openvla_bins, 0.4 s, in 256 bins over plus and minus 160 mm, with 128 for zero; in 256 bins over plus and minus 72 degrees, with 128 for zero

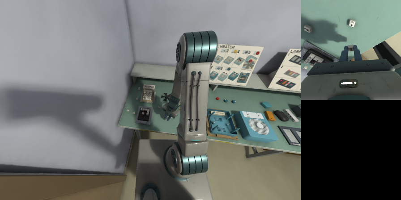R 130 141 780, -14 70 70, 70 57 -43, 17. Base. Camera 766, 0 -60 -80

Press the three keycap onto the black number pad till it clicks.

66 105 125 128 110 104 30 128 128 128
